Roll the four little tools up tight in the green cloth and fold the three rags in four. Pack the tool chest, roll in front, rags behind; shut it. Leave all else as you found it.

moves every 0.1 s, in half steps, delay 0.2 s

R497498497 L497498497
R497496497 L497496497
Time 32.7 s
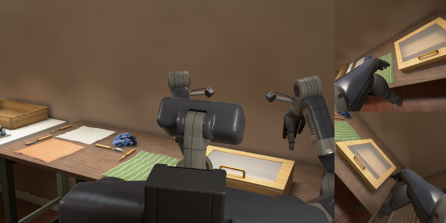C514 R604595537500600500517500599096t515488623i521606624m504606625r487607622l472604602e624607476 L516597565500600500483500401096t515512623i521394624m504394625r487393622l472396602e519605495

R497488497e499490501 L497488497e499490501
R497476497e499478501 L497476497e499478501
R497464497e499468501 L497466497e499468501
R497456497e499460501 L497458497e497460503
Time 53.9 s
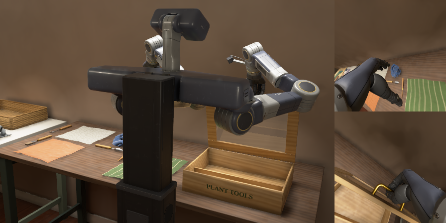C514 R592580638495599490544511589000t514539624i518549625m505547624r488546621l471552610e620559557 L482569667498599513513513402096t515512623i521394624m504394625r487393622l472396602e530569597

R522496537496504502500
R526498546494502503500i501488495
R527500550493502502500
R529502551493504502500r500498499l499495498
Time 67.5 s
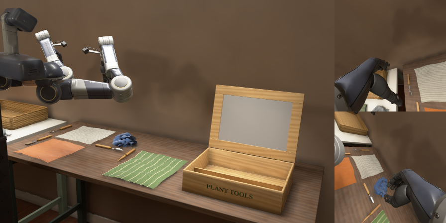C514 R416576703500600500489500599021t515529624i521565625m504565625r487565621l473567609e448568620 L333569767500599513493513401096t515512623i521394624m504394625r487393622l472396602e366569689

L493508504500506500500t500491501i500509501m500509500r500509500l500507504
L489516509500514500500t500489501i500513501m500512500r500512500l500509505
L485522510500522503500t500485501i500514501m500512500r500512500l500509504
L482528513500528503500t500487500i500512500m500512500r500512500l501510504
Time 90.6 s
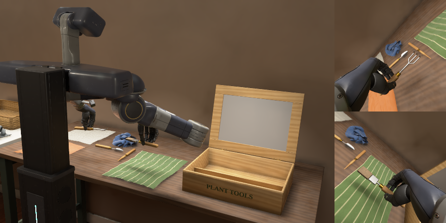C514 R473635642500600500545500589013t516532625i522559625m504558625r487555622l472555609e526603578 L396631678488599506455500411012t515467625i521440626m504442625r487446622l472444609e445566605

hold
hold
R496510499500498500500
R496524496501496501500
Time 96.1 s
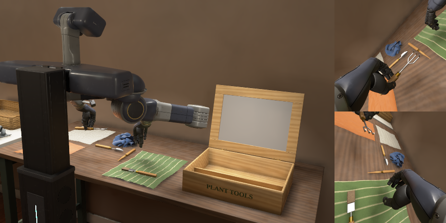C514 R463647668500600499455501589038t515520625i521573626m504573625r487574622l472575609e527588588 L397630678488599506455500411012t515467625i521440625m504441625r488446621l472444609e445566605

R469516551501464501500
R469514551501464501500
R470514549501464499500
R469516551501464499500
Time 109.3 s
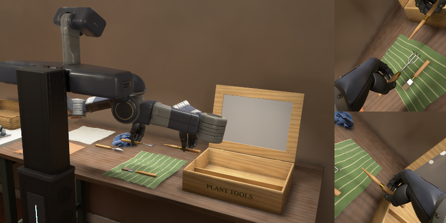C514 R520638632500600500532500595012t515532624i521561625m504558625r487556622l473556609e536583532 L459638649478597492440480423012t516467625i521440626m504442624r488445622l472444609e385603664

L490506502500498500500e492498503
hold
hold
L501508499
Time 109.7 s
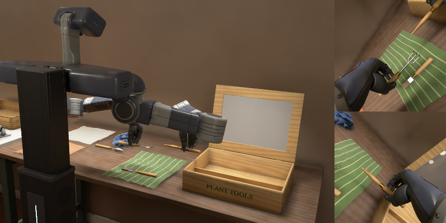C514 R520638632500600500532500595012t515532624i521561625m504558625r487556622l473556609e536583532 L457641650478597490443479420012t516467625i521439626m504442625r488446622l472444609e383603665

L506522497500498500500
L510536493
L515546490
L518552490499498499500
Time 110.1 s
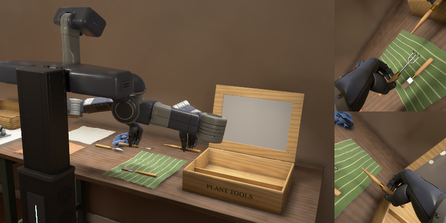C514 R520638632500600500532500595012t515532624i521561625m504558625r487556622l473556609e536583532 L457642650478597491443479420012t516467625i521439626m504442625r488446622l472444609e383604664

L518558490
L518558490501498499500e512518487
L517558491501498499500t499482493e514514488
L511552494
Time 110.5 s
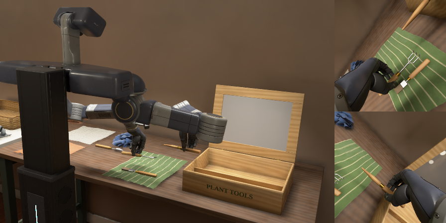C514 R520638632500600500532500595012t515532624i521561625m504558625r487556622l473556609e536583532 L462655648478597489445478419012t516467625i521439626m504442625r488446622l472444609e385609661

L507546496
L503536497
L500524497
Rt499516495m501493496r500500501 L499510499
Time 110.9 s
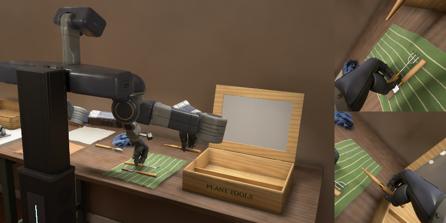C514 R520638632500600500532500595012t515532624i521561625m504558625r487556622l473556609e536583532 L465666647478597489445479419012t515467624i521440626m504442625r488446622l472444609e387613658

hold
hold
Rr500497499 Lt499491498i499504499m500504498r500500501
Lt499500500i500501500m500501500r500501500
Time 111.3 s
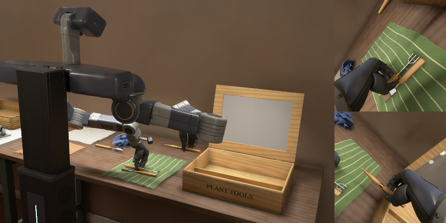C514 R520638632500600500532500595012t515532624i521560625m504558625r487557623l473556609e536583532 L465670646478597489445479419012t516467624i521439626m504442625r488446621l472444609e387614657

L499500499t500502500i500499500m500499500r500498500l500498500
Lt500502500i500497500m500497500r500496500l500497500
Lt500503500i500496500m500496500r500496500l500495500
Lt500504500i500494500m500494500r500492500l500491500
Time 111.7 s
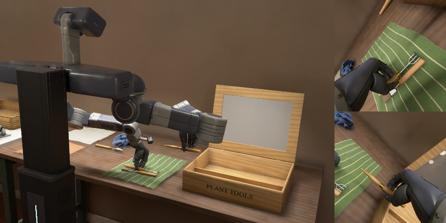C514 R520638632500600500532500595012t515532624i521560625m504558625r487556622l473556609e536583532 L465670646478597489445479419015t515469625i521439626m504441625r488446622l472444609e387614657

Lt500503500i500496499r500492500l501491500
Li500498499r500492500l500492500
Lr500495500
Lm500499500l500498500
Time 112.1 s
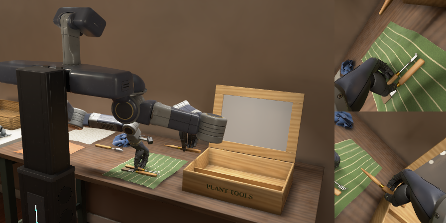C514 R520638632500600500532500595012t515532624i521560625m504558625r487556622l473556609e536583532 L465670646479597489445479419023t515473624i521434626m504436625r488439622l472437609e387614657

Li500501500
hold
hold
L497480500t500504500i500496500m500496500r500496500l500496500
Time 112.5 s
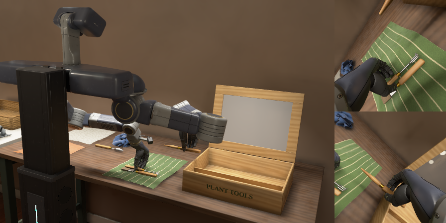C514 R520638632500600500532500595012t515532624i521560625m504558625r487556622l473556609e536583532 L465670646479597489445479419025t515473624i521433625m504434625r488433622l472431609e387614657

L497460500
L494442503e505476515
L489436509e499472518
L473444529503496497500e477478519
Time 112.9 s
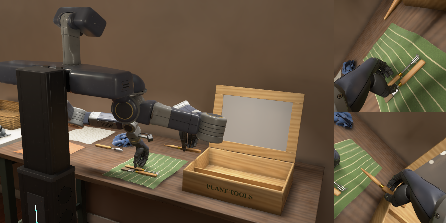C514 R520638632500600500532500595012t515532624i521560625m504558625r487556622l473556609e536583532 L465667646479597489445479419029t515475624i521432625m504431625r488431622l472429609e387613658

L458458548504494496500e450486519
Rt501517495i500492497 L447472563503494494500e431492515
L441480571504494493500e420496510
L437486573504494493500e417496504
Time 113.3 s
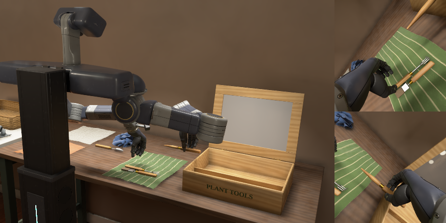C514 R520638632500600500532500595012t515532624i521560625m504558625r487556622l473556609e536583532 L460654653481598491447482417033t515477624i521429625m504429625r488429622l472427609e382608662

L437486573504494493500
L439484574505494494500
L439484574505494494500
L439484574504494493500e430492490
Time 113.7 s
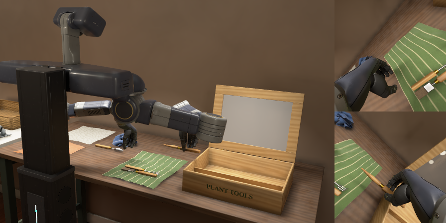C514 R520638632500600500532500595012t516532624i521560625m504558625r487556622l473556609e536583532 L448651669487599492450487415033t515477624i521429625m504429625r488429622l472427609e364607663

L439486574504494493500e435490488
L439490574504494493500e441492484
L442496574504494493500e448496479
Rm500494498r501497499 L444508574504496496500e458500480
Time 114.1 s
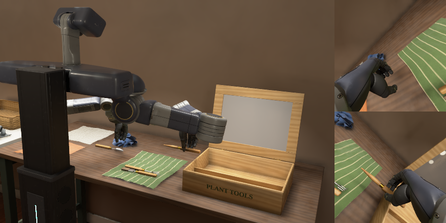C514 R520638632500600500532500595012t516532624i521560625m504558625r487556622l473556609e536583532 L436647686492600495453492412033t515477624i521429625m504429625r488429622l472427609e349606661

L447518574504498496500e465504481
L450526574504498496500e473506482
L453530574503498494500e481506485
L457530566503498494500e488504489
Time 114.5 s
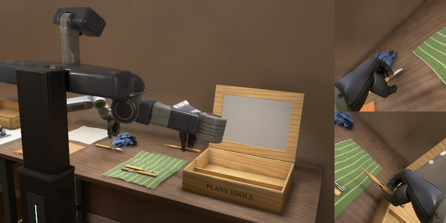C514 R520638632500600500532500595012t516532624i521560625m504558625r487556622l473556609e536583532 L425648700496600497455495411033t515477624i521429625m504429625r488429622l472427609e339606657

L462524558504498496500
L470518543
L480512528501498499500
L491506513
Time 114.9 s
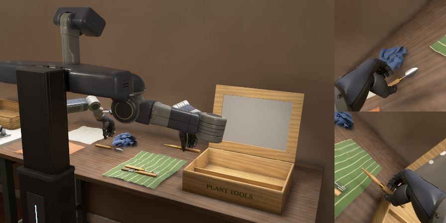C514 R520638632501600500532500595012t516532625i521561625m504558625r488556622l473556609e536583532 L415655718500600499457499410033t515477624i521429625m504429625r488429622l472427609e335607654

hold
hold
hold
hold
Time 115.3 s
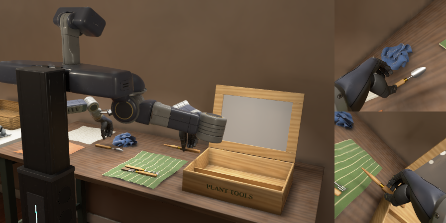C514 R520638632500600500532500595012t516532625i521561625m504558625r488556622l473556609e536583532 L413657722500600500457500410033t515477624i521429625m504429625r488429622l472427609e335607654

hold
hold
L500498497
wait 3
R486504500 L499502499
R470510502501500501500 L499506499
R453516506500498503500e502516527 L499512499
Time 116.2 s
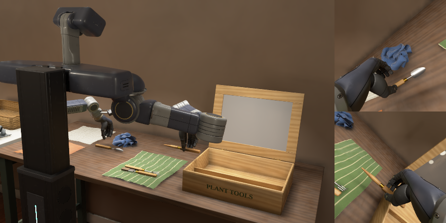C514 R520638632501600500532500595012t516532625i521561625m504558625r488556622l473556609e536583532 L413657722500600500457500410033t515477624i521429625m504429625r488429622l472427609e336607654

R444520507500498503500e502520532 L499514499
R435524508500500503500e501530537 L500516497
R431526509502500504500e497538541 L500516497
R430526508e494540544 L499518499
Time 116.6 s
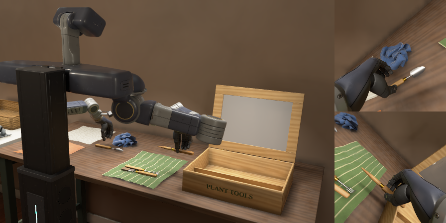C514 R513641634499600500531500595012t516532625i521561625m504558625r488556622l473556609e536586536 L413659722500600500457500410033t515477624i521429625m504429625r488429622l472427609e336608654

R428526509502498504500e493540543 L499518499
R428526509e489540550 L500518497
R431528509502498504500e486540547 L500516497
R432530508e483542544 L499516499
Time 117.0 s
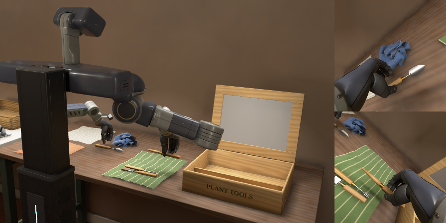C514 R496647636496600501531500595012t516532625i521561625m504558625r488556622l473556609e535595545 L413664722500600499457500410033t515477624i521429625m504429625r488429622l472427609e336610653

R435534508t499517494i500493498r500497498e479544546 L499518499
R437540506501500501500e475542545 L500518497500502500500
R442544506 L500516497
R458546504 L500514497
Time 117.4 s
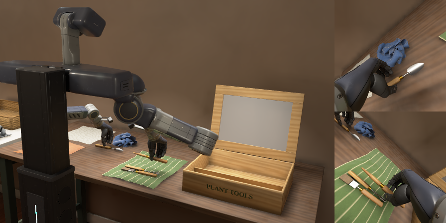C514 R481654639494600502530500595012t516532624i522561625m504558625r488555622l473556609e531604555 L413668722500600500457500410033t515477624i521429625m504429625r488429622l472427609e337612652

R473546502 L500512497
R487538499 L500510497
R497528497 L500506497
R503514497t499516495r500498499
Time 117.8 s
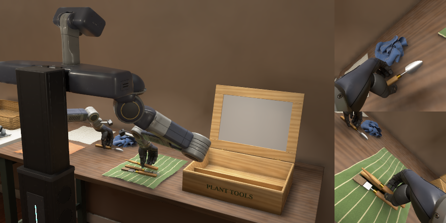C514 R471664641494600502530500595012t516533624i522561625m504558625r487555621l473556609e526612561 L413671722500600499457500410033t515477624i521429625m504429625r488429622l472427609e338613651

R500504497
hold
hold
hold
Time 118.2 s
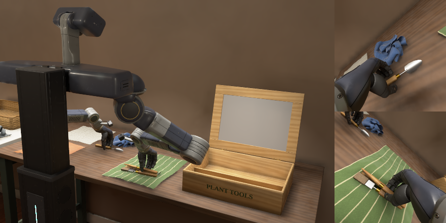C514 R471668640494600502530500595012t516532624i522561625m504558625r487555621l473556609e525614560 L413672721500600500457500410033t515477624i521429625m504429625r488429622l472427609e338614651

hold
R501498499
R503498500
hold
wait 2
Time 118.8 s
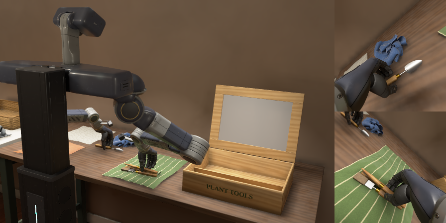C514 R471668641494600502530500595012t516532624i522561625m504558625r487555621l473556609e525614560 L413672721500600499457500410033t515477624i521429625m504429625r488429622l472427609e338614651

Rt499508498i500496499m500497499r500499500 Lt500494500i500504500m500505500r500505500l500505500
Rt499500500i500499500m500499500r500499500
Rt500499500i500502500m500502500r500502500l500502500 Lt500494500i500504500r500505500l500505500
Rt500498500i500503500m500503500r500503500l500503500 Lt500495500i500504500m500505500r500505500l500505500
Rt500497500i500504500m500504500r500505500l500505500 Lt500496500i500504500r500505500l500505500
Rt500494500i500506500m500508500r500508500l500507500 Lt500496500i500504500m500505500r500505500l500505500
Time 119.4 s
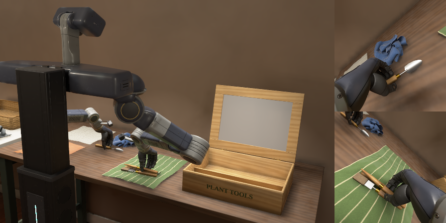C514 R471668641494600502530500595015t515530625i522562626m504559625r487556622l473557609e525614560 L413672721500600499457500410023t515472624i521433625m504434625r488434622l472432609e338614651

Rt500496500i499504500r500509500l500508500 Lt500495500i500504500m500505500r500505500l500505500
Rr501507500l500508500 Lt500498500i500504500m500505500r500505500l500505500
Rl500506500 Lt500500499i500505500m500499500r500505500l500505500
R500500497 Lt500492498i500502499m500501499r500501500l500502500
